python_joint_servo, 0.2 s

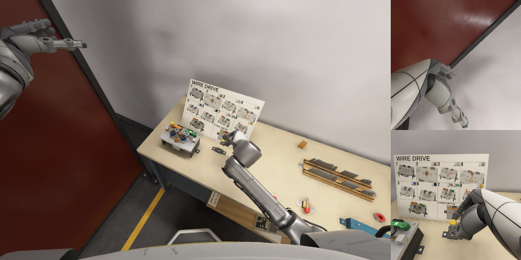R joints 2 21 -34 116 -15 -69 96, 559 -169 145, 36 44 -82, 76 -65 -1, 5, tips 16 33 134, 18 62 135, 7 48 68, -11 46 60. L joints 24 72 12 144 -147 76 -41, 552 291 635, 83 -55 -10, -56 -82 -7, 104, tips 9 10 133, 25 -112 135, 6 -113 135, -11 -113 131. Torso joints 889. Base. Camera 129 -3 782, 62 -3 -78, -5 -100 0
right.servo_j([0.031, 0.369, -0.595, 2.031, -0.258, -1.206, 1.672])
right.gripper.move(0.005)
right.move_thumb(0.016, 0.033, 0.134)
right.move_index(0.018, 0.062, 0.135)
right.move_middle(0.007, 0.048, 0.068)
right.move_ring(-0.011, 0.046, 0.060)
left.servo_j([0.422, 1.262, 0.205, 2.510, -2.573, 1.332, -0.715])
left.gripper.move(0.104)
left.move_thumb(0.009, 0.010, 0.133)
left.move_index(0.025, -0.112, 0.135)
left.move_middle(0.006, -0.113, 0.135)
left.move_ring(-0.011, -0.113, 0.131)
torso.move(0.889)
base.move(0.000, 0.000, 0.000)

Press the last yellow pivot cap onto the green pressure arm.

right.servo_j([0.135, 0.383, -0.637, 1.988, -0.122, -1.158, 1.579])
right.gripper.move(0.000)
right.move_thumb(0.018, 0.049, 0.129)
right.move_index(0.020, 0.046, 0.129)
right.move_ring(-0.011, 0.045, 0.061)
left.servo_j([0.422, 1.262, 0.205, 2.510, -2.572, 1.332, -0.716])
